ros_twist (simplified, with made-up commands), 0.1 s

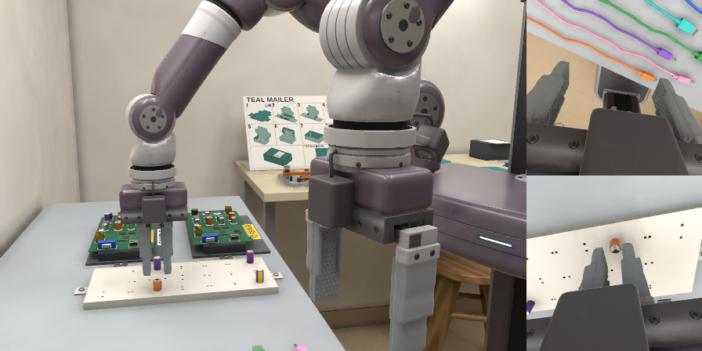R 482 -259 41, -1 0 -100, 96 -29 -1, 19. L 430 150 132, 0 0 -100, 0 -100 0, 94. Base. Camera 687 447 319, -47 -86 -19, -88 48 0

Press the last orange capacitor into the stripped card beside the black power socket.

right_twist: {linear: {x: 0.000, y: 0.000, z: 0.000}, angular: {x: 0.00, y: 0.00, z: 0.00}}
right_gripper: {position: 0.019}
left_twist: {linear: {x: 0.000, y: 0.000, z: 0.000}, angular: {x: 0.00, y: 0.00, z: 0.00}}
left_gripper: {position: 0.094}
cmd_vel: {linear: {x: 0.000, y: 0.000}, angular: {z: 0.00}}
